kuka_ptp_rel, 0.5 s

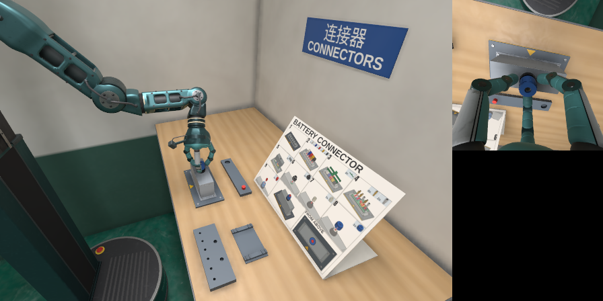R joints -8 30 57 -38 -99 -73, 520 -9 907, 0 0 -100, 20 98 0, 39, tips 0 -27 152, 24 14 153, -24 14 152. Torso joints 834. Base. Camera 483 -696 1432, 16 81 -56, 98 -21 -2

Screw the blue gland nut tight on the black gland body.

PTP_REL {A1 1.46, A2 5.93, A3 -10.94, A4 6.22, A5 -6.69, A6 18.85}
GRIP(13.3)
SET_thumb({thumb_x 0.0, thumb_y 9.9, thumb_z 0.0})
SET_index({index_x -8.5, index_y -4.9, index_z 0.0})
SET_middle({middle_x 4.5, middle_y -1.7, middle_z 0.2})
